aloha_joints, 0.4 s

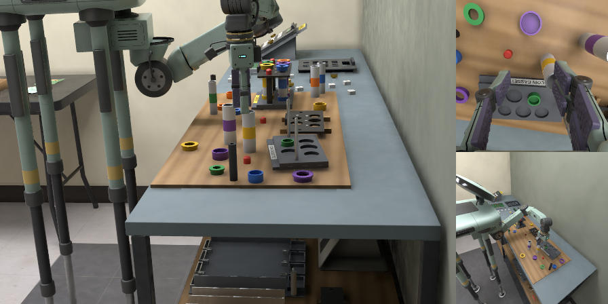R joints -1 115 72 104 62 100 69, 466 -369 144, 1 0 -100, -4 100 0, 55. Torso joints 573. Base. Camera 386 -1836 502, 2 95 -31, 100 -4 -5
[-0.024, 2.010, 1.265, 1.813, 1.074, 1.737, 1.208, 0.46, 0.573, 0.000, 0.000, 0.000]

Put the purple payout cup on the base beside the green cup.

[0.047, 1.937, 1.283, 1.967, 1.124, 1.680, 1.015, 0.46, 0.573, 0.000, 0.000, 0.000]
